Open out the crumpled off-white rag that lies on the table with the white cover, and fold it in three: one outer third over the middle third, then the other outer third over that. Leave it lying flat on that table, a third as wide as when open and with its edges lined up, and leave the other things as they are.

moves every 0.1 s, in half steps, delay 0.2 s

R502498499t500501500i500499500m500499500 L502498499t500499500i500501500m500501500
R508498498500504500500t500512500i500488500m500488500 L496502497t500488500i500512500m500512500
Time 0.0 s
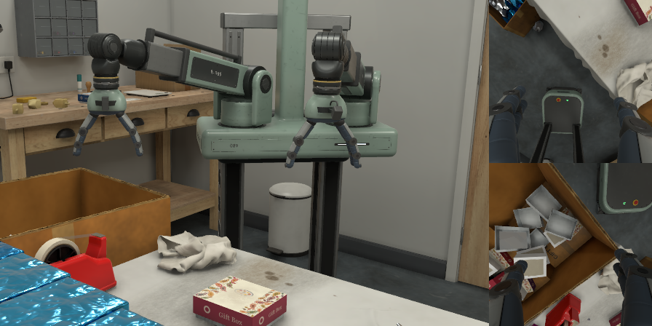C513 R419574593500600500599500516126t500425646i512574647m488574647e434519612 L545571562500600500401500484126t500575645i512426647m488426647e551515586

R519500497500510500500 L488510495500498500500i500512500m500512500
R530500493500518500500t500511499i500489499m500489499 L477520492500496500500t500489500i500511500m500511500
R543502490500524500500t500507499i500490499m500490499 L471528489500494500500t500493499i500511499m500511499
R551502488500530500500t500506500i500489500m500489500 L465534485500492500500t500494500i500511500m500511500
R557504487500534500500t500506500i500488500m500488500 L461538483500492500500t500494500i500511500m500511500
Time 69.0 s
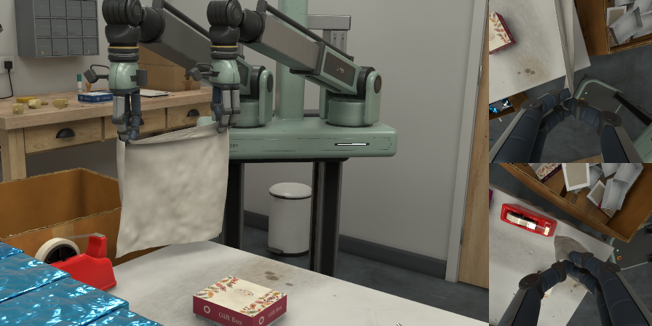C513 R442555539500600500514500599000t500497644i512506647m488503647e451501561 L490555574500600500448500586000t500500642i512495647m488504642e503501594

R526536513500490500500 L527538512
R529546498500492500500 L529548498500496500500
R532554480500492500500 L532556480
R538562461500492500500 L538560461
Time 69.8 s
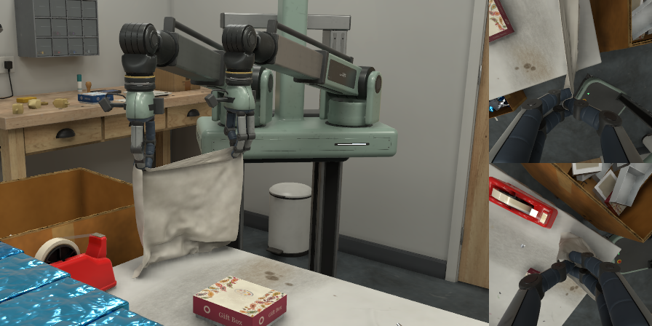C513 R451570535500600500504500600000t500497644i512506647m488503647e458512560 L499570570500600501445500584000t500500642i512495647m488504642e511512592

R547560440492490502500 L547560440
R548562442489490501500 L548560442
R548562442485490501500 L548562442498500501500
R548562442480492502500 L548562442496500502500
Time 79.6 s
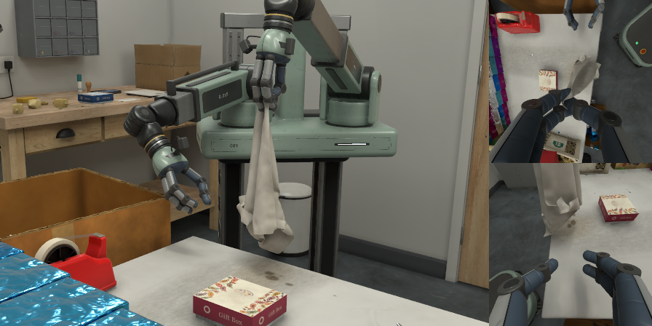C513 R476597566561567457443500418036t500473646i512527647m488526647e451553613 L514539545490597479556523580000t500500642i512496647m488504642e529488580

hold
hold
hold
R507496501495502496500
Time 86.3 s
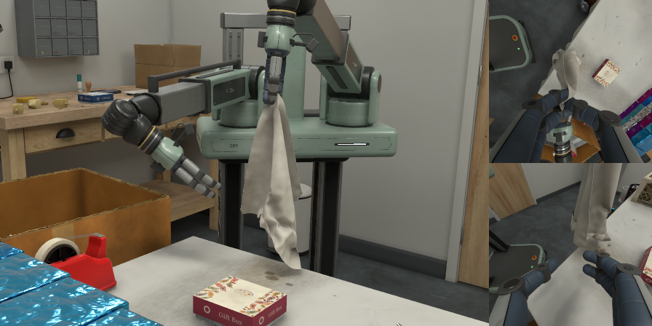C513 R484586559578562510516496401036t500473646i512527647m488526647e446547576 L516537553492599488495488401000t500499641i512496647m488503642e530485581

hold
hold
hold
hold
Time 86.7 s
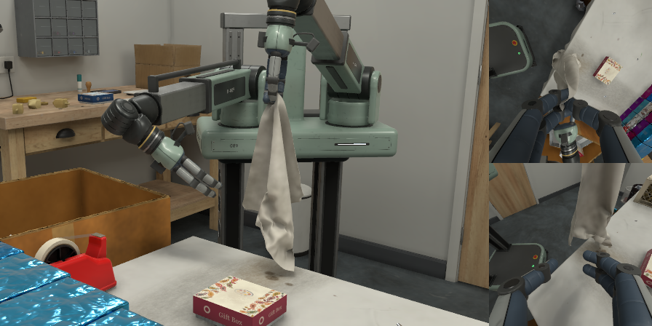C513 R484585559578562512518496402036t500473646i512527647m488526647e446547575 L516537553492599488490488401000t500499641i512496647m488503642e530485581

hold
hold
hold
hold
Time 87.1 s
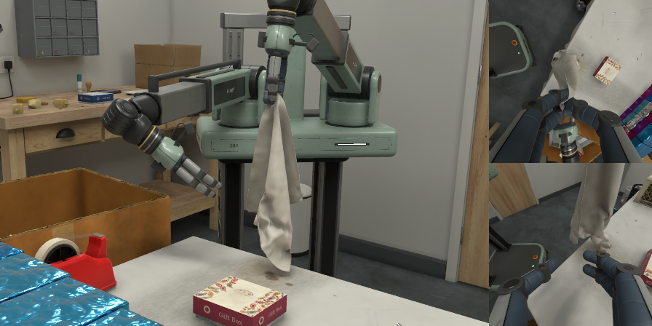C513 R484585559578562512517497402036t500473646i512527647m488526647e446547575 L516537553492599488490487401000t500499641i512496647m488503642e530485581

hold
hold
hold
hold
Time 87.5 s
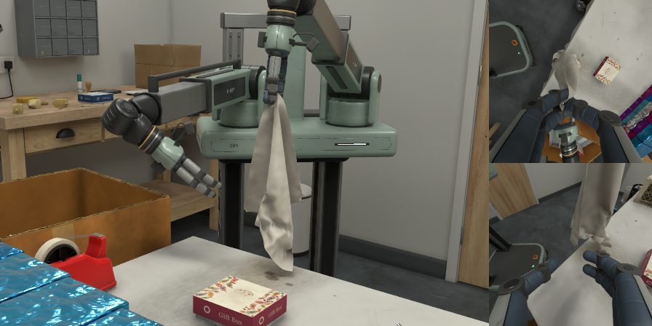C513 R484585559578562512517497402036t500473646i512527647m488526647e446547575 L516537553492599488490487401000t500499641i512496647m488503642e530485581

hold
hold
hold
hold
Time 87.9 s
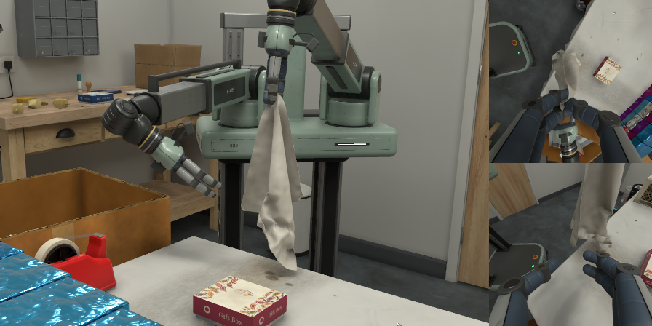C513 R484585559578562512517497402036t500473646i512527647m488526647e446547575 L516537553492599488490487401000t500499641i512496647m488503642e530485581

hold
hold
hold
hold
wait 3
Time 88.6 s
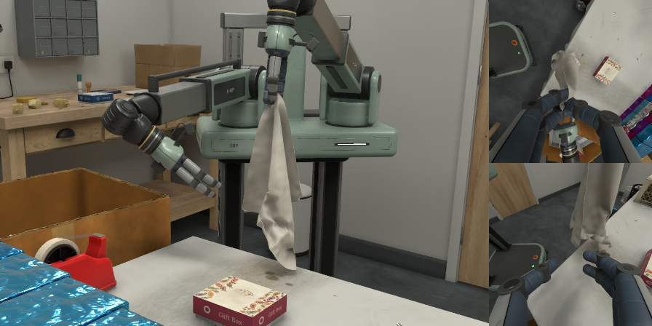C513 R484585559578562512517497402036t500473646i512527647m488526647e446547575 L516537553492599488490487401000t500499641i512496647m488503642e530485581

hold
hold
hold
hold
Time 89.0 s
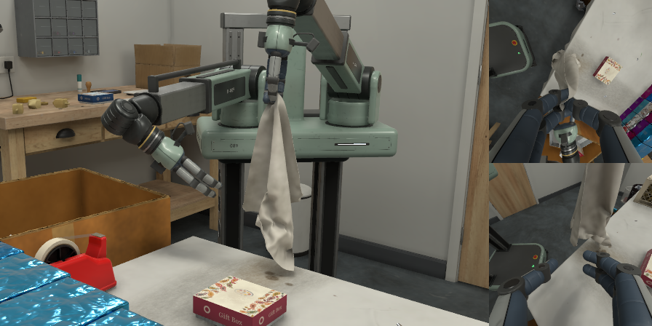C513 R484585559578562512517497402036t500473646i512527647m488526647e446547575 L516537553492599488490487401000t500499641i512496647m488503642e530485581

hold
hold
R504500500t500501500i500499500m500499500
R514506497498492501500t500504499i500498499m500497499
R530512493497484499500t500513496i500490497m500490497
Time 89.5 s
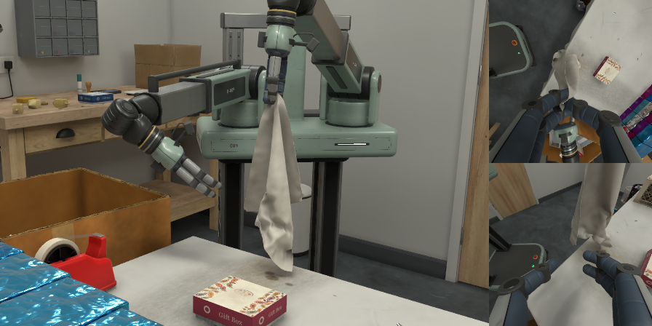C513 R484585559578562512517497402036t500473646i512527647m488526647e446547575 L516537553492599488490487401000t500499641i512496647m488503642e530485581

R548522487495474498500t500504499i500497499m500497499
R562530484495468498500t500512496i500490498m500490498
R568532488495470498500t500500501i500500501m500500501
R568532495497474499500t500508498i500494499m500494499
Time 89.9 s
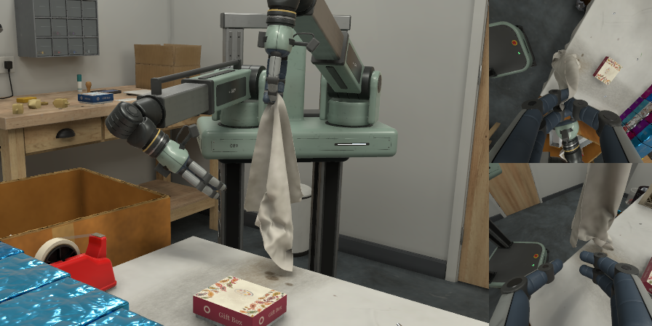C513 R487587558577561516524495403022t500481643i512521645m488520645e450548572 L516537553492599488490487401000t500499641i512496647m488503642e530485581

R559526504497482499500t500492503i500504502m500505502
R550520512 L501498502
R541514516
R535512518500498500500
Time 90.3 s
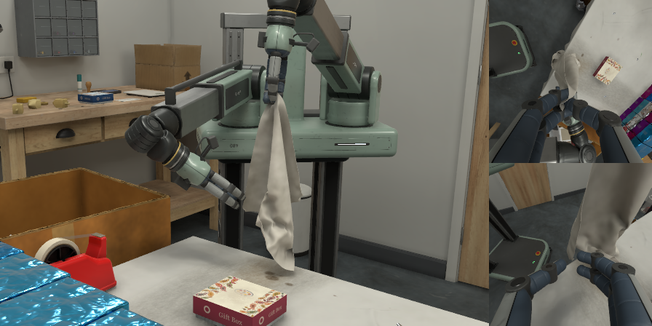C513 R498593557574561527539493408015t500485643i512517645m488517645e460553565 L516537552492599488490487401000t500499641i512496647m488503642e530485581

R524508514
hold
hold
hold
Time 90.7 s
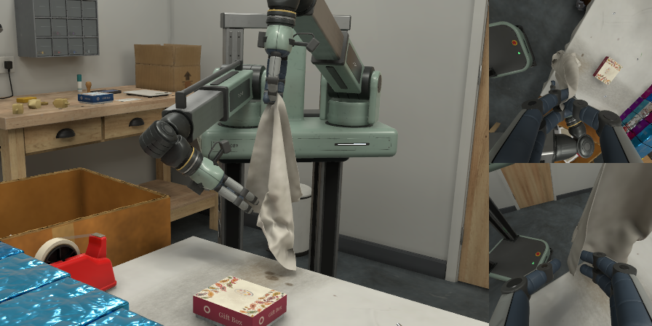C513 R504595559574561528541492409028t500477645i512521646m488522647e465555566 L516537553492599488490487401000t500499641i512496647m488503642e530485581

hold
Rt500505500i500495500m500495500
hold
Ri500495500m500495500
Rt500505500i500495500m500495500
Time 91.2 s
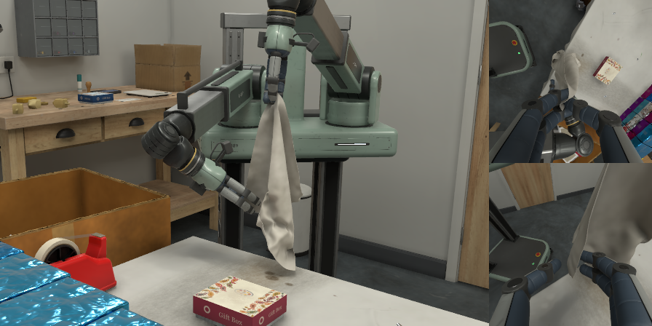C513 R504595560574561528541493409024t500479645i512520647m488520647e465555567 L516537553492599488490487401000t500499641i512496647m488503642e530485581

Rt500505500i500495500m500495500
Ri500495500m500495500
Rt500505500i500495500m500495500
Rt500505500i500495500m500495500
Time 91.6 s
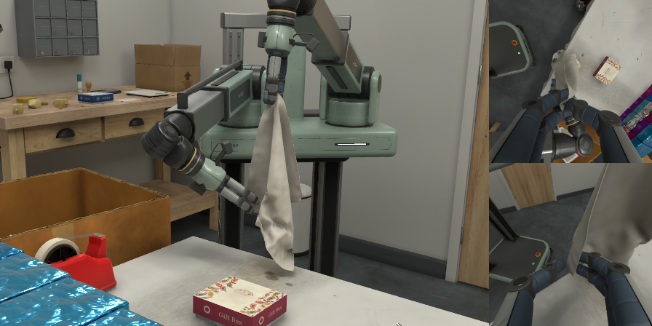C513 R504595560574561528541493409012t500485645i512514647m488514647e465555567 L516537553492599488490487401000t500499641i512496647m488503642e530485581

Ri500495500m500495500
Rt500505500i500495500m500495500
Rt500505500i500495500m500495500
Ri500495500m500495500
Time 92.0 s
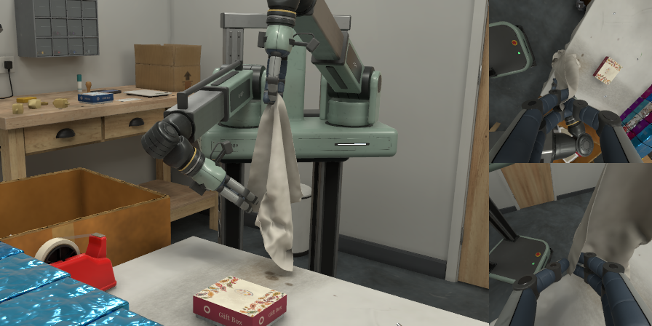C513 R504595560574561528541493409002t500490645i512508647m488509647e465555567 L516537553492599488490487401000t500499641i512496647m488503642e530485581

Rt500505500i500495500m500494500
Rt500505500i500494500
Rt500502499i500498499m500498499
Rt500515492i500487494m500487494
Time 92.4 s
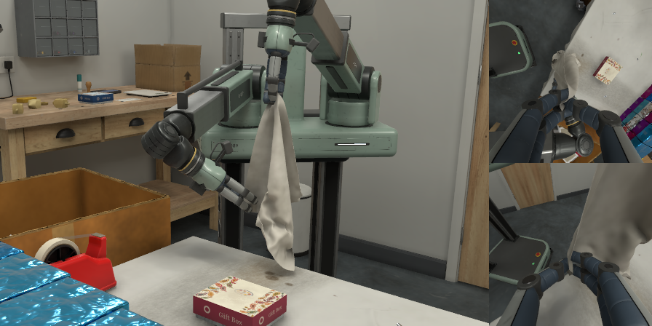C513 R504595560574561528541493409000t500493646i512505648m488505648e465555567 L516537553492599488490487401000t500499641i512496647m488503642e530485581

Rt500527483i500477487m500477487
Rt500535475i500471482m500471482
Rt500533477i500473483
hold
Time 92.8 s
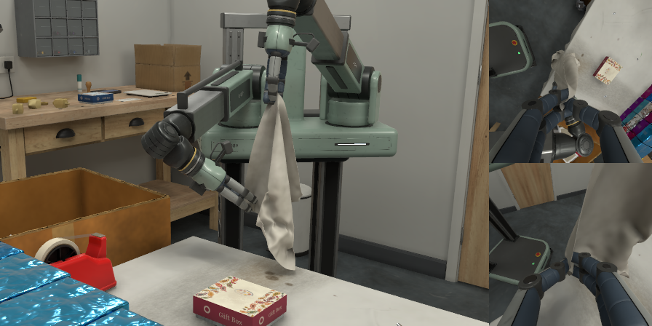C513 R504595560574561528541493409000t500495645i512502647m488503647e465555567 L516537553492599488490487401000t500499641i512496647m488503642e530485581

hold
hold
hold
hold
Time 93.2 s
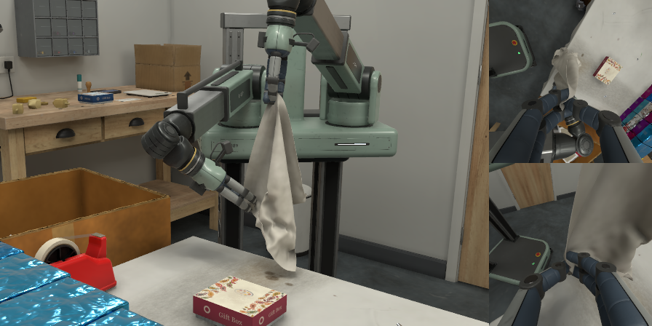C513 R504595560574561528541493409000t500496645i512501646m488503647e465555567 L516537553492599488490487401000t500499641i512496647m488503642e530485581

hold
hold
hold
hold
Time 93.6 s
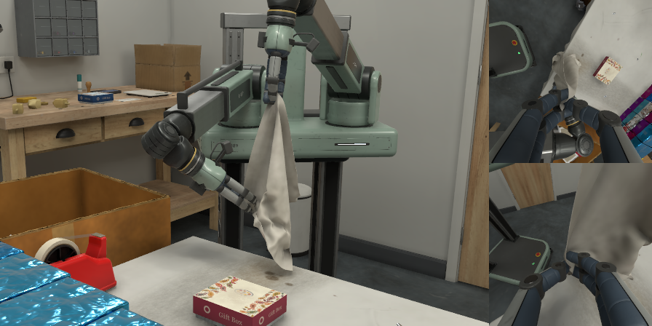C513 R504595560574561528541493409000t500496645i512501646m488503647e465555567 L516537553492599488490487401000t500499641i512496647m488503642e530485581

hold
hold
hold
hold
